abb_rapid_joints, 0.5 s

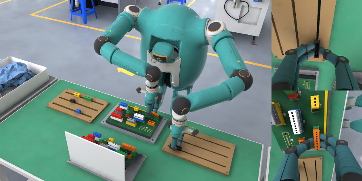R joints 94 23 -79 87 87 -83 -97, 408 60 61, -7 1 -100, -100 -1 7, 9, tips 0 -13 145, 12 13 146, -12 13 146. L joints 73 51 -62 80 -101 87 43, 531 230 31, -4 0 -100, 100 0 -4, 10, tips 0 14 145, 12 -13 146, -12 -13 147. Torso joints 467. Base. Camera 1302 399 880, -73 -35 -58, -44 90 2
T_ROB_R: MoveAbsJ [93.6,22.8,-79.1,87.2,87.2,-82.7,-97.2], vmax, fine, tool0;
T_ROB_R: g_MoveTo 9.1;
T_ROB_R: Set_thumb [0.0,-13.2,144.6];
T_ROB_R: Set_index [11.5,13.1,146.2];
T_ROB_R: Set_middle [-11.5,12.8,146.2];
T_ROB_L: MoveAbsJ [73.5,51.1,-62.1,80.1,-100.9,86.8,42.6], vmax, fine, tool0;
T_ROB_L: g_MoveTo 9.7;
T_ROB_L: Set_thumb [0.0,13.9,144.7];
T_ROB_L: Set_index [11.5,-13.1,146.0];
T_ROB_L: Set_middle [-11.5,-12.5,146.6];
Set_torso [467.3];
Set_base [0.0,0.0,0.0];

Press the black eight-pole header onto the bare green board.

T_ROB_R: MoveAbsJ [94.4,23.5,-78.3,88.2,88.1,-83.9,-96.8], vmax, fine, tool0;
T_ROB_R: g_MoveTo 17.5;
T_ROB_R: Set_thumb [0.0,-18.3,145.2];
T_ROB_R: Set_index [11.5,18.1,146.6];
T_ROB_R: Set_middle [-11.5,17.8,146.8];
T_ROB_L: MoveAbsJ [76.4,53.0,-60.6,82.3,-98.3,90.6,43.6], vmax, fine, tool0;
T_ROB_L: g_MoveTo 0.0;
T_ROB_L: Set_thumb [0.0,0.0,138.1];
T_ROB_L: Set_index [11.5,-1.4,141.2];
T_ROB_L: Set_middle [-11.5,0.3,141.0];
Set_base [0.1,0.0,0.0];
